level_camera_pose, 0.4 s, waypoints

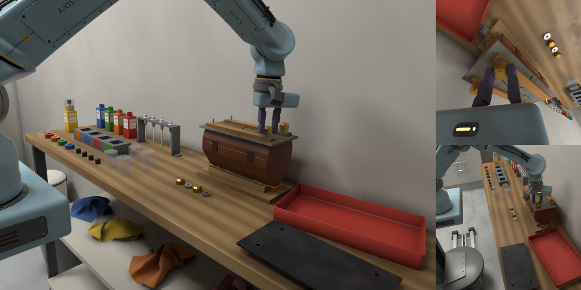R 119 164 721, 0 100 0, -96 -1 -29, 24. Base. Camera 350, 1 28 96, 100 -5 0
R530541430500600500404499471024 B500500500

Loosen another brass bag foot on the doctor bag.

R531541428500600500459500409000
